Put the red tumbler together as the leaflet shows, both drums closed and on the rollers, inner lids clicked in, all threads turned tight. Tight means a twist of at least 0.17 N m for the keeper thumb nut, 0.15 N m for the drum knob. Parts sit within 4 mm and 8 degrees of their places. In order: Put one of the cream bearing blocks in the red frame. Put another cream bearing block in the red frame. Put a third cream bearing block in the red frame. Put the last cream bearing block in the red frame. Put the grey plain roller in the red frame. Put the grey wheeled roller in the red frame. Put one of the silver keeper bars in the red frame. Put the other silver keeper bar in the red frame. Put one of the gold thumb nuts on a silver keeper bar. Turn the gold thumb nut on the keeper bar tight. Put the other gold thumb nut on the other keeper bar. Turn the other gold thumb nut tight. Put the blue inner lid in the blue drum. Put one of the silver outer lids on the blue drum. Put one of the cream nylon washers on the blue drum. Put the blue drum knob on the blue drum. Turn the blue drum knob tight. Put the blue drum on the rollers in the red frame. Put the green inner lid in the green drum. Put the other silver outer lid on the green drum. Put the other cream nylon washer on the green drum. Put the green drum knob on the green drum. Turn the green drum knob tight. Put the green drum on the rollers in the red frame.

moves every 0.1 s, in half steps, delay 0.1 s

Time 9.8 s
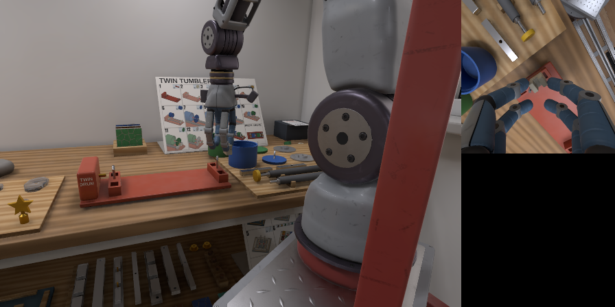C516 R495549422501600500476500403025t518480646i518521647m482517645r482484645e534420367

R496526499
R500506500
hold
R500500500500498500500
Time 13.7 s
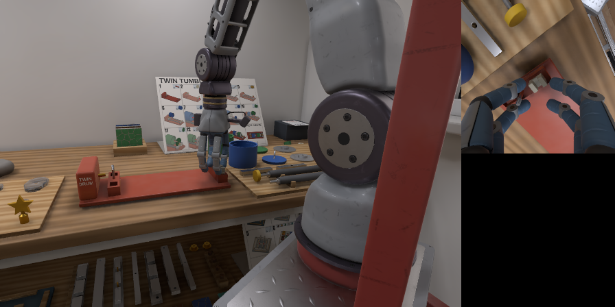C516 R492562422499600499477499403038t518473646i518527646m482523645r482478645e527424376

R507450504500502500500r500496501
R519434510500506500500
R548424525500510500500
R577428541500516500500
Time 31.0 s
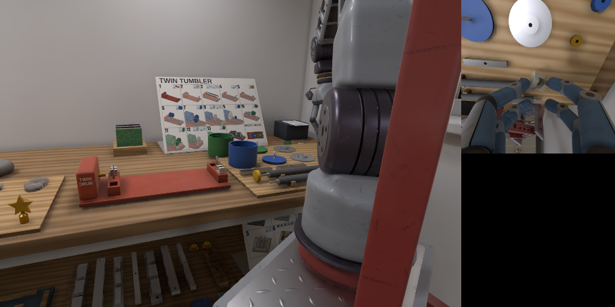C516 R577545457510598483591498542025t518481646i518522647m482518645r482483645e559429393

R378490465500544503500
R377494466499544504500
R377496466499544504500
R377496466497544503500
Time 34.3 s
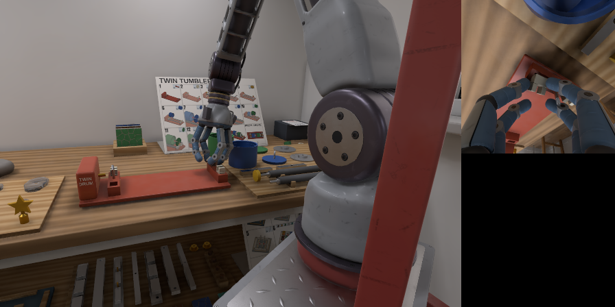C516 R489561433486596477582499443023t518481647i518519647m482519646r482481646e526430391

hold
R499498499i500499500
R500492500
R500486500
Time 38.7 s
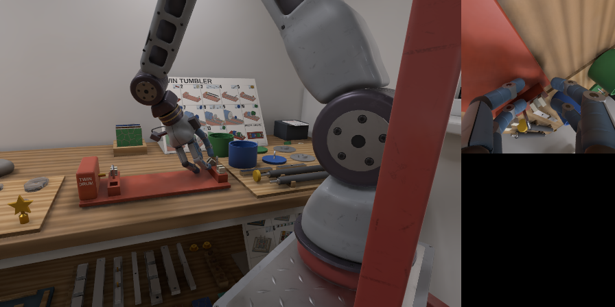C516 R484563435546583531508461592038t518473647i518527647m482527646r482473646e501436381

hold
Rt500502500i500498500m500499500r500501500
Rt500505500i500495500m500495500r500504500
Rt500505500
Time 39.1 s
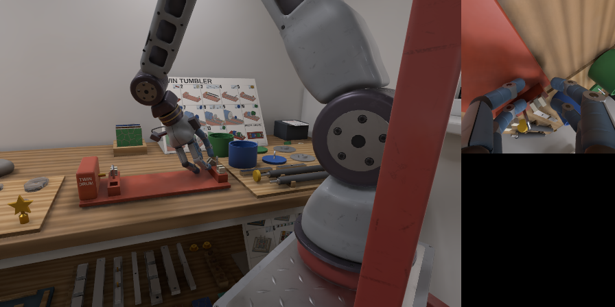C516 R484564435546583531508461592036t518474647i518526647m482526646r482474646e501436381

Rt500505500i500495500m500495500r500505500
Rt500504500i500496500m500496500r500505500
Rm500497500r500505500
Rt500503499i500497499m500496499r500504499
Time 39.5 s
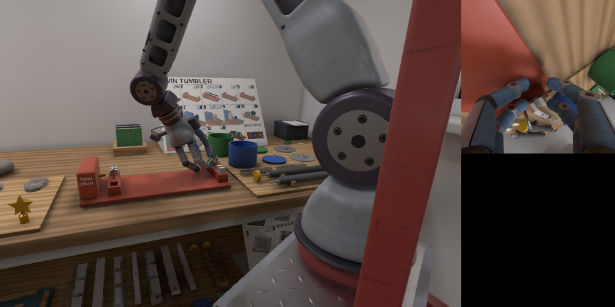C516 R484564435546583531508461592024t518480647i518520647m482521647r482476647e501436381

Rt500503498i500496498m500495498r500505498
Rt500499500i500499500m500498500r500505499
R501494501t500498501i500501501r500505500
R500488500t500498501r500505500
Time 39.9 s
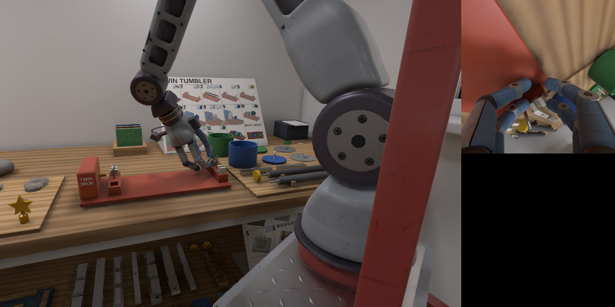C516 R484563435546583531508461592020t518482646i518518646m482521647r482478646e501436381

R500482500m500497500r500505500
R500476500
R501462501499500504500m500496499
R503450500496500510500m500495499r500505499
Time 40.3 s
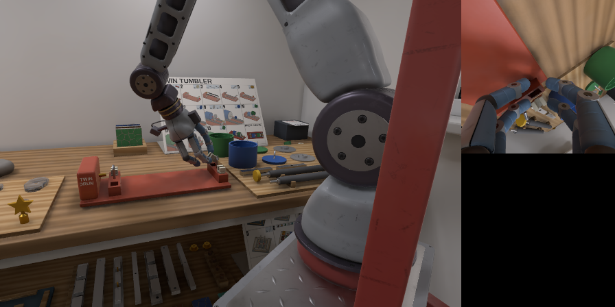C516 R484559435545583531508461592022t518481646i518519647m482522648r482480648e503434380

R507450501493500521500r500505498
R509462503489500531500m500494498
R510478504486500540500
R510492504484500545500r500505498
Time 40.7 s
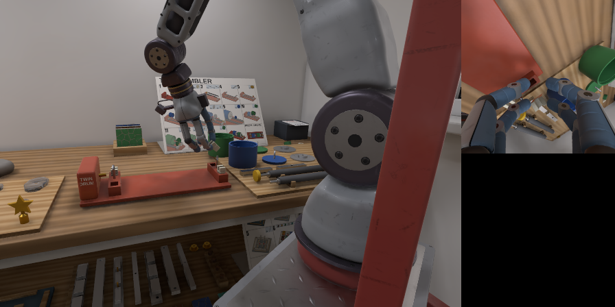C516 R485550435529592526515469594022t518481646i518519647m482521647r482480647e515427375

R511502503482500547500m500494498
R511512503481500546500m500494498r500506498
R511518506482500544500m500493498
R511520506484500543500r500507498
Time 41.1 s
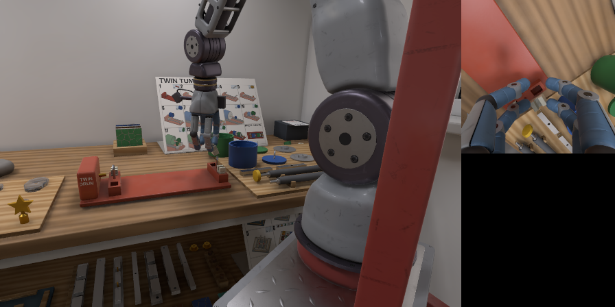C516 R486551436496599513522489597022t518481646i518519647m482520647r482480647e528423373

R510518504485500536500
R504516504489500526500m500493498
R501510501495500514500r500507497
Rm500492498r500508497
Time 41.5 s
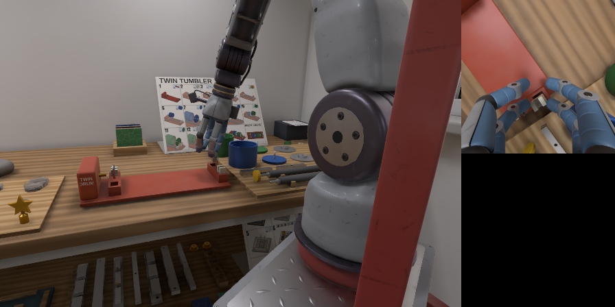C516 R487555437473596504524503597022t518481646i518519647m482520647r482480647e532423378

hold
hold
R500498500497498506500
R501498501493498513500
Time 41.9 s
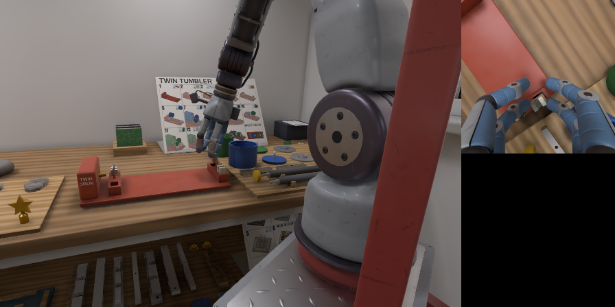C516 R487555436472596503523504597022t518481646i518519647m482520647r482480647e533423379

R506498503492500514500m500491497r500509497
R504498501492500511500
R501498501496500507500
Rm500491497
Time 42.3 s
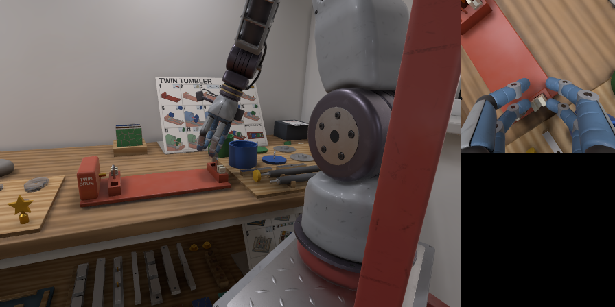C516 R488554437463593498522511597022t518481646i518519647m482520647r482480647e534424381

hold
Rm500490497
R500502500501500499500r500510497
R499506499510502490500
R496508496520502483500
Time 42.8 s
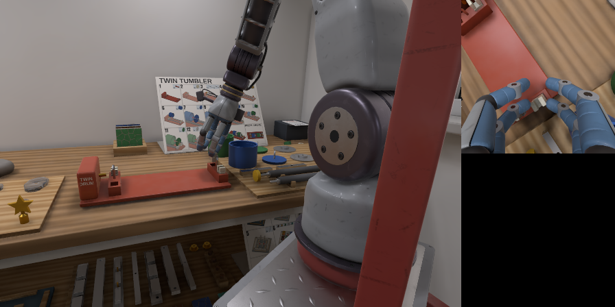C516 R488554437463593498522511597022t518481646i518519647m482520647r482480647e535424381

R494510492522500483500m500496499r500505499
R494510492521500484500m500505502r500495502
R497508494513500490500m500507502r500493502
R499506499r500494502
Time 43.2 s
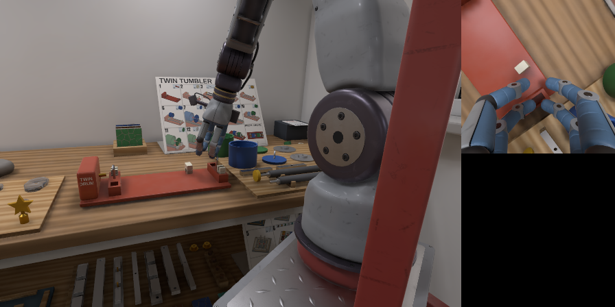C516 R487557436475596512523493597022t518481646i518519647m482513645r482487645e532423376

R499504499m500503501
R497502494499500501500
R501504499490500507500r500499500
R506506506480500514500
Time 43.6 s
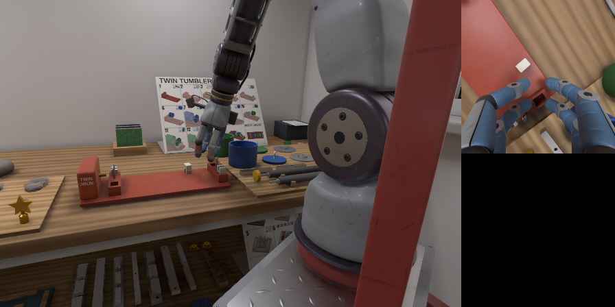C516 R487557435476596514523492597022t518481646i518519647m482518647r482482647e531423376

R509508511475500517500
R506508511478500517500
R503508508486500511500
R503506503
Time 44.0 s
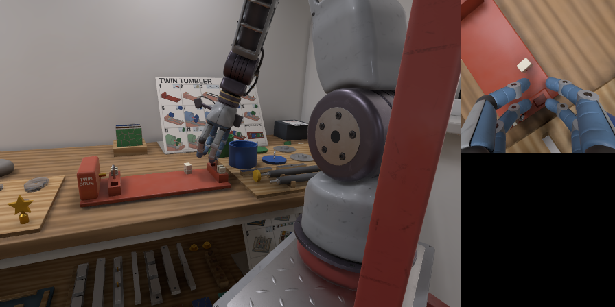C516 R488559437465594499523510597022t518481646i518519647m482519647r482481647e533425384

hold
hold
hold
R500494500
R500488500
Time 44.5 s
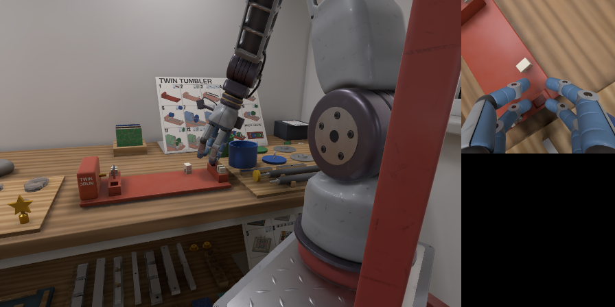C516 R488560437463593497523512597022t518481646i518519647m482519647r482481647e533426386

R500484500
R500484500
R500486500
R499490501
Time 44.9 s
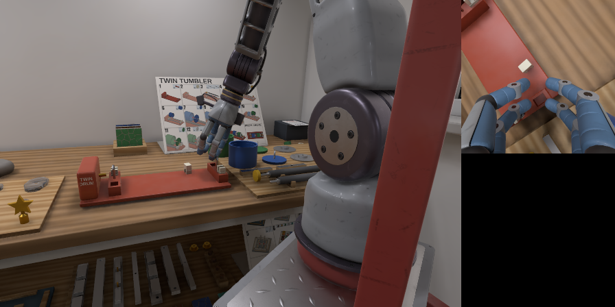C516 R488557437463593497523512597022t518481646i518519647m482519647r482481647e534425384

R499490501503500500500
R499490499
hold
hold
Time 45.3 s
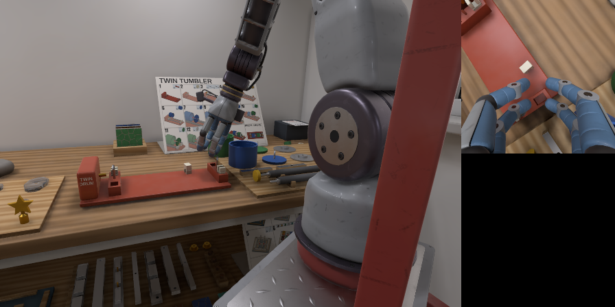C516 R488554437463593498523511597022t518481646i518519647m482519647r482481647e535424381

hold
R500492500
R501482501500498500500
R509470511500496503500
R516460524499492504500
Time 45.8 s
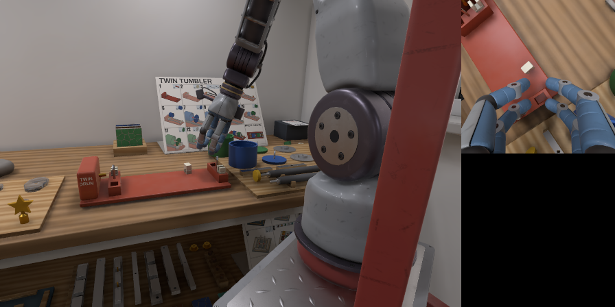C516 R488552437463593498522511597022t518481646i518519647m482519647r482481647e535424380

R530448546497484509500
R543442567497476511500
R556444583496470513500
R562452591497468514500
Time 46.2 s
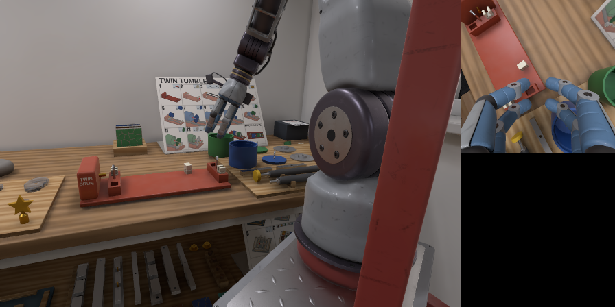C516 R494542446458591492510513599022t518481646i518519647m482519647r482481647e540424382

R565468597499466518500
R566490598499466521500
R561526590499470518500
R550556574499476516500
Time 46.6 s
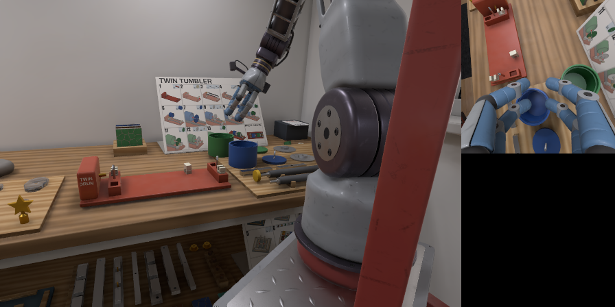C516 R508534466451585480484514598022t518481646i518519647m482519647r482481647e546431399

R535584553500482511500
R523598534502490507500
R509586517501496504500
R503562506
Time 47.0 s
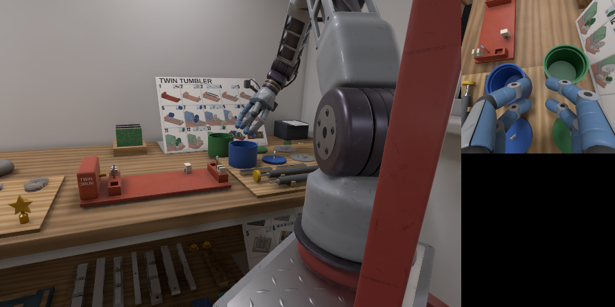C516 R516550478447580472469512594022t518481646i518519647m482519647r482481647e550446418

R500534500
hold
hold
R500500500
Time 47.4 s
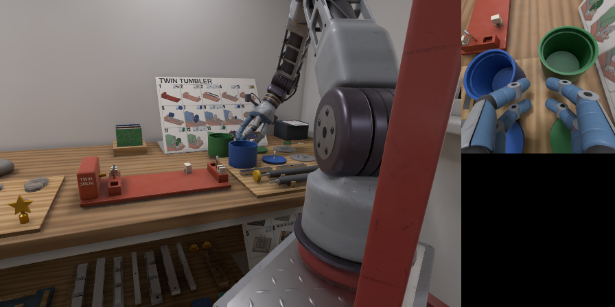C516 R517559479446579472468512594022t518481646i518519647m482519647r482481647e550451423

R500496500t500498500i500502500m500502500r500498500
R499474499t500495500i500505500m500506500r500495500
R496446496501498499500t500492500i500508500m500509500r500492500
R486418486504498493500m500507500
